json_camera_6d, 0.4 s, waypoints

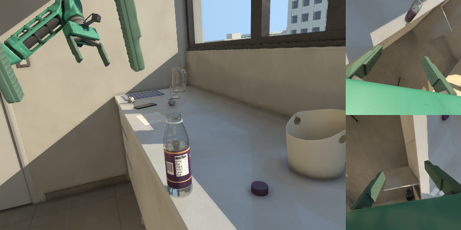R -91 -42 224, 15 89 43, 91 -30 29, 104. L -275 -191 811, 45 87 -23, -55 7 -83, 104. Base. Camera 380, -8 -96 -28
{"right": {"position": [-0.091, -0.042, 0.224], "rotation": [-0.389, -0.349, 0.852, 0.909, -0.298, 0.293], "gripper": 0.104}, "left": {"position": [-0.275, -0.191, 0.811], "rotation": [0.706, -0.496, -0.506, -0.550, 0.067, -0.833], "gripper": 0.104}, "base": [0.000, 0.000, 0.000]}

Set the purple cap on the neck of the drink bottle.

{"right": {"position": [-0.091, -0.042, 0.224], "rotation": [-0.389, -0.349, 0.852, 0.909, -0.298, 0.293], "gripper": 0.104}, "left": {"position": [-0.275, -0.191, 0.811], "rotation": [0.706, -0.496, -0.506, -0.550, 0.067, -0.833], "gripper": 0.104}, "base": [0.004, -0.007, 0.011]}
